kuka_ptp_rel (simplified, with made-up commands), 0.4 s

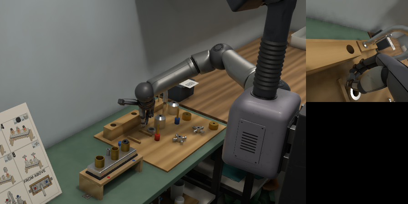R joints 99 42 54 88 -116 -79 125, 546 -271 43, 0 0 -100, 31 -95 0, 11, tips 12 27 105, 20 51 106, 6 50 106, -8 34 52. Torso joints 772. Base. Camera -210 1127 928, 41 -79 -45, -87 -49 7

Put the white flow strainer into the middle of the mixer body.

PTP_REL {A1 3.85, A2 -4.88, A3 4.36, A4 9.13, A5 2.66, A6 -7.36, A7 3.27}
GRIP(0.0)
SET_middle({middle_x 0.1, middle_y -0.7, middle_z -1.0})
SET_ring({ring_x 0.0, ring_y 1.0, ring_z -2.1})
